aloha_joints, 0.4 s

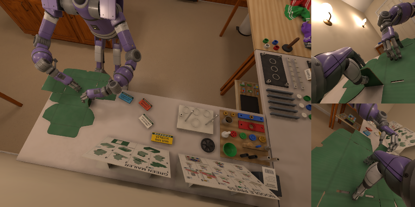R joints 66 31 -40 97 70 -74 -37, 499 -62 834, 3 4 -100, 23 97 4, 96, tips 15 -14 122, 21 105 124, 4 107 126, -13 107 122. L joints 63 33 -29 75 110 -53 -72, 605 107 884, 28 -57 -78, -34 70 -63, 36, tips 14 -21 124, 21 -72 126, 4 -72 125, -12 -73 122. Torso joints 406. Base. Camera 987 593 1826, -42 -2 -91, -16 99 5
[1.105, 0.571, -0.504, 1.302, 1.914, -0.923, -1.253, 0.37, 0.014, -0.021, 0.124, 0.021, -0.072, 0.126, 0.004, -0.072, 0.125, -0.012, -0.073, 0.122, 1.147, 0.544, -0.704, 1.694, 1.227, -1.290, -0.650, 1.00, 0.015, -0.014, 0.122, 0.021, 0.105, 0.124, 0.004, 0.107, 0.126, -0.013, 0.107, 0.122, 0.406, 0.000, 0.000, 0.000]

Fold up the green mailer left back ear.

[1.279, 0.488, -0.717, 1.252, 1.681, -0.949, -1.035, 0.35, 0.017, -0.023, 0.125, 0.021, -0.072, 0.126, 0.004, -0.072, 0.125, -0.012, -0.072, 0.122, 1.140, 0.532, -0.723, 1.656, 1.212, -1.288, -0.666, 0.95, 0.014, -0.002, 0.125, 0.021, 0.106, 0.124, 0.003, 0.102, 0.128, -0.012, 0.107, 0.122, 0.405, 0.000, 0.000, 0.000]
